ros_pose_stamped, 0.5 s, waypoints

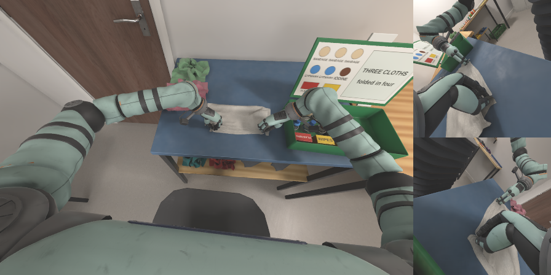R 454 -208 832, 1 1 -100, -7 100 1, 0, tips 10 37 102, 15 49 104, 4 50 104. L 449 20 832, 0 1 -100, -2 100 1, 0, tips 14 -38 101, 19 -48 105, 4 -48 104. Base. Head 6 54. Camera 131 7 1340, 46 6 -88, 10 -99 -1
right_pose: {position: {x: 0.4535, y: -0.2084, z: 0.8316}, orientation: {x: -0.035, y: 0.999, z: 0.005, w: 0.003}}
right_gripper: {position: 0.0000}
right_thumb: {thumb_x: 0.0102, thumb_y: 0.0370, thumb_z: 0.1019}
right_index: {index_x: 0.0155, index_y: 0.0488, index_z: 0.1042}
right_middle: {middle_x: 0.0037, middle_y: 0.0503, middle_z: 0.1043}
left_pose: {position: {x: 0.4492, y: 0.0200, z: 0.8320}, orientation: {x: -0.008, y: 1.000, z: 0.003, w: 0.001}}
left_gripper: {position: 0.0000}
left_thumb: {thumb_x: 0.0137, thumb_y: -0.0385, thumb_z: 0.1013}
left_index: {index_x: 0.0188, index_y: -0.0484, index_z: 0.1046}
left_middle: {middle_x: 0.0036, middle_y: -0.0476, middle_z: 0.1045}
base: {forward: 0.0000, left: 0.0000, turn_left: 0.000}
head: {pan: 0.101, tilt: 0.949}

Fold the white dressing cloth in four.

right_pose: {position: {x: 0.4570, y: -0.2076, z: 0.8409}, orientation: {x: -0.031, y: 1.000, z: -0.004, w: -0.001}}
right_thumb: {thumb_x: 0.0162, thumb_y: 0.0610, thumb_z: 0.0879}
right_index: {index_x: 0.0167, index_y: 0.0301, index_z: 0.0954}
right_middle: {middle_x: 0.0040, middle_y: 0.0397, middle_z: 0.1001}
left_pose: {position: {x: 0.4523, y: 0.0206, z: 0.8415}, orientation: {x: -0.008, y: 1.000, z: 0.008, w: 0.000}}
left_thumb: {thumb_x: 0.0171, thumb_y: -0.0609, thumb_z: 0.0884}
left_index: {index_x: 0.0165, index_y: -0.0292, index_z: 0.0953}
left_middle: {middle_x: 0.0040, middle_y: -0.0387, middle_z: 0.1000}
base: {forward: 0.0000, left: 0.0001, turn_left: 0.000}
